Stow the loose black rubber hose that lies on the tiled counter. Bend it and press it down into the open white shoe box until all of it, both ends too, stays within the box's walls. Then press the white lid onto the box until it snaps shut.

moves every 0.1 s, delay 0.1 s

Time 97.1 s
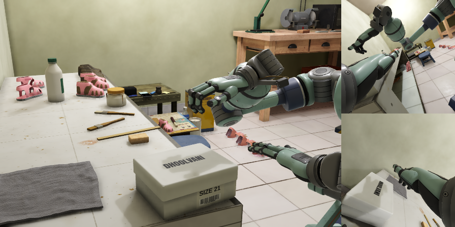C518 R523571450457588481419453465000t565596580i523580605m505584611r487579606e549589533 L566603431484587547543549424028t555396574i526359600m504347602r482356598e661582376

hold
hold
hold
hold
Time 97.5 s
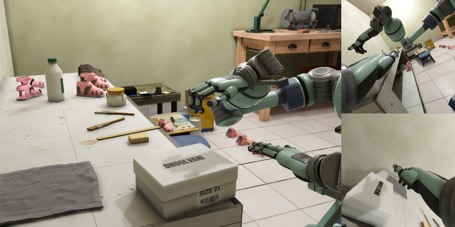C518 R523571450457588481419453464000t565596580i523580605m505584611r487579606e549589533 L566603431484587547543549424028t555396574i526359600m504347602r482356598e661582376

hold
hold
hold
hold
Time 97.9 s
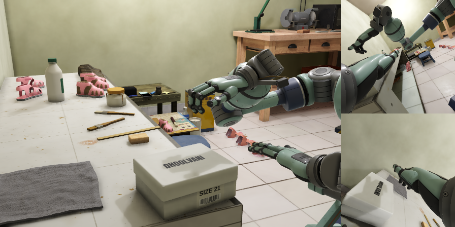C518 R523571450457588481419453464000t565596580i523580605m505584611r487579606e549589533 L566603431484587547543549424028t555396574i526359600m504347602r482356598e661582376

done
